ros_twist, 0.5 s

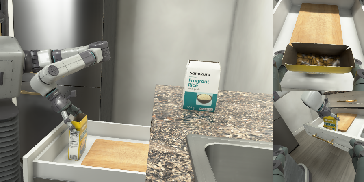R 488 -89 252, 1 92 -40, 99 -7 -15, 126, tips 0 -75 146, 12 74 147, -12 74 147. L 598 277 141, 46 49 -74, 72 -69 0, 112, tips 0 68 147, 12 -62 147, -12 -62 147. Camera 1522 -203 546, -74 63 -23, 64 77 7

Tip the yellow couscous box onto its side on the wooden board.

right_twist: {linear: {x: -0.001, y: 0.001, z: 0.000}, angular: {x: 0.00, y: 0.00, z: 0.00}}
right_gripper: {position: 0.126}
right_thumb: {thumb_x: 0.000, thumb_y: 0.000, thumb_z: 0.000}
right_index: {index_x: 0.000, index_y: 0.000, index_z: 0.000}
right_middle: {middle_x: 0.000, middle_y: 0.000, middle_z: 0.000}
left_twist: {linear: {x: 0.094, y: 0.091, z: -0.018}, angular: {x: -0.08, y: 0.08, z: -0.03}}
left_gripper: {position: 0.097}
left_thumb: {thumb_x: 0.000, thumb_y: 0.000, thumb_z: 0.000}
left_index: {index_x: 0.000, index_y: 0.000, index_z: 0.000}
left_middle: {middle_x: 0.000, middle_y: 0.000, middle_z: 0.000}
